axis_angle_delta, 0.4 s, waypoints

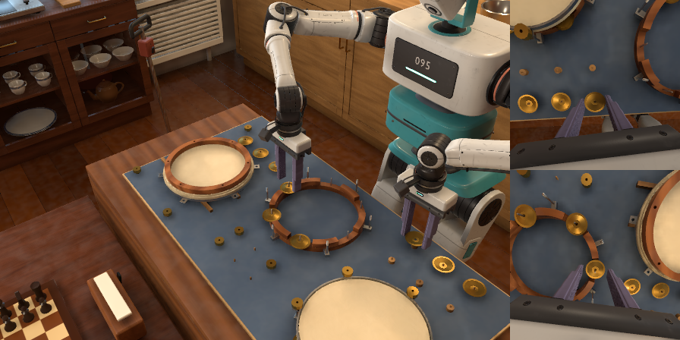R 482 -114 57, 0 0 -100, 4 -100 0, 58. L 350 230 46, 0 0 -100, 12 -99 0, 49. Base. Camera 1104 763 953, -40 -67 -62, -84 54 -5

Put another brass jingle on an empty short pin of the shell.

right position: -0.7 -6.5 3.2; rotation: 0.01 0.06 -1.00 5.7; gripper: 6.4
left position: 0.5 -6.1 4.3; rotation: -0.01 -0.02 -1.00 8.3; gripper: 4.3
base: 0.0 0.0 0.0
